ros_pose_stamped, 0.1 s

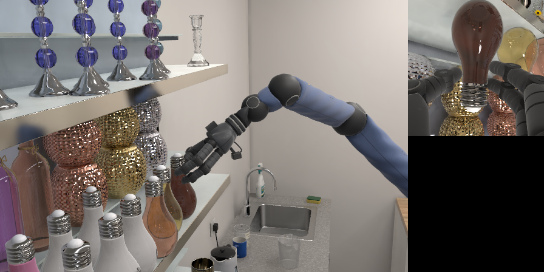R 909 293 136, 69 42 -59, -52 85 0, 39, tips 0 -33 177, 15 29 178, -15 28 178. Camera 514 1316 480, 30 -93 -22, -95 -30 -4
pose: {position: {x: 0.9094, y: 0.2932, z: 0.1360}, orientation: {x: -0.241, y: 0.860, z: 0.121, w: 0.433}}
gripper: {position: 0.0395}
thumb: {thumb_x: 0.0000, thumb_y: -0.0334, thumb_z: 0.1768}
index: {index_x: 0.0152, index_y: 0.0292, index_z: 0.1783}
middle: {middle_x: -0.0152, middle_y: 0.0279, middle_z: 0.1783}

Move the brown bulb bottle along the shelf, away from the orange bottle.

pose: {position: {x: 0.9096, y: 0.2929, z: 0.1358}, orientation: {x: -0.241, y: 0.860, z: 0.121, w: 0.433}}
gripper: {position: 0.0218}
thumb: {thumb_x: 0.0000, thumb_y: -0.0212, thumb_z: 0.1732}
index: {index_x: 0.0152, index_y: 0.0211, index_z: 0.1758}
middle: {middle_x: -0.0152, middle_y: 0.0213, middle_z: 0.1758}
